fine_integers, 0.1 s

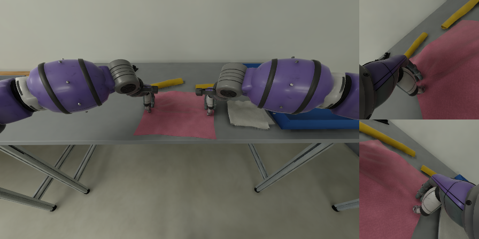R 599 -121 875, 1 0 -100, 100 -1 1, 20, tips 15 27 124, 21 62 125, 4 62 125, -13 58 121. L 616 128 875, 1 0 -100, -100 8 -1, 18, tips 15 -28 124, 21 -61 126, 4 -63 125, -13 -60 121. Base. Head 0 46. Camera 187 0 1239, 70 0 -72, 0 -100 0
59859,-12145,87530,22299,22019,182,1958,1505,2744,12407,2117,6244,12527,426,6161,12520,-1266,5758,12132,61553,12756,87536,-21218,23068,-133,1843,1464,-2830,12434,2103,-6051,12551,393,-6295,12497,-1281,-6026,12148,0,0,0,0,8003

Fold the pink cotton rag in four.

59917,-12149,87425,22294,22012,192,1177,1505,3133,12405,2117,5745,12527,427,5657,12518,-1267,5263,12144,61581,12788,87325,-21241,23025,-143,982,1464,-3335,12434,2103,-5504,12551,393,-5896,12497,-1281,-5528,12148,5,9,0,0,7979
